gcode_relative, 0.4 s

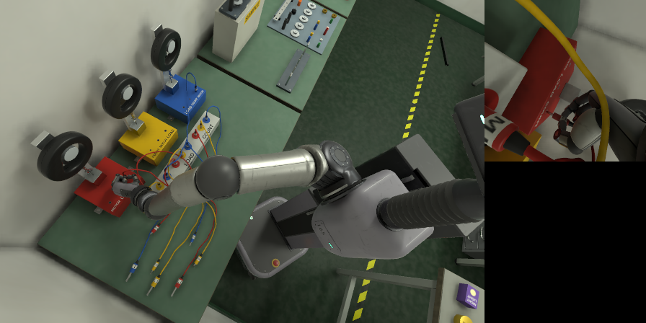R 539 -458 97, -22 -84 -50, 96 -27 3, 0, tips 13 29 90, 16 46 92, 6 38 53, -9 36 47. Base. Camera 428 -128 891, -31 -24 -92, -86 48 17

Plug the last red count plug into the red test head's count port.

G91 G1 X0.8 Y-1.5 Z6.1 A-0.3 B-0.7 C0.0 S0.0
